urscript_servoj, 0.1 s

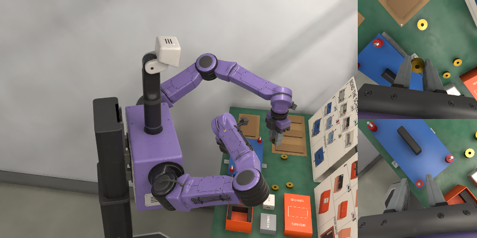R joints 120 36 85 131 72 83 34, 364 -2 134, 32 27 -91, 64 -77 0, 34. L joints 121 17 64 76 92 100 40, 555 59 126, 1 0 -100, 34 -94 1, 25. Torso joints 566. Base. Camera -98 -1337 1325, 14 79 -59, 98 -18 0
servoj([2.0918, 0.6226, 1.4904, 2.2913, 1.2616, 1.4535, 0.5936]) # right
rq_move(162) # right
servoj([2.1082, 0.2907, 1.1249, 1.3239, 1.5973, 1.7447, 0.6920]) # left
rq_move(187) # left
set_torso([0.566])
set_base([0.000, 0.000, 0.0000])

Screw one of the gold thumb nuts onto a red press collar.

servoj([2.0938, 0.6222, 1.4872, 2.2896, 1.2600, 1.4536, 0.5815]) # right
rq_move(140) # right
servoj([2.1786, 0.4341, 1.1152, 1.5199, 1.5918, 1.7483, 1.2274]) # left
rq_move(254) # left
set_base([0.000, 0.000, 0.0002])
